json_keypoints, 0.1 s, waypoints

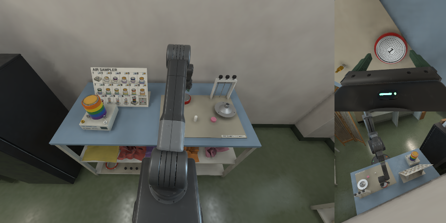R 732 -125 834, 0 0 -100, 83 -55 0, 110. Base. Head 1 49. Camera -89 1 1571, 65 1 -76, 2 -100 0
{"arm": {"points": [732.1, -125.5, 953.8, 678.2, -88.9, 833.9, 786.3, -161.1, 833.7]}, "base": [0.0, 0.0, 0.000], "head": [0.018, 0.859]}

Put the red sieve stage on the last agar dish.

{"arm": {"points": [732.9, -125.9, 940.0, 679.0, -89.3, 820.0, 787.1, -161.4, 819.9]}, "base": [0.3, -0.8, 0.000], "head": [0.016, 0.859]}
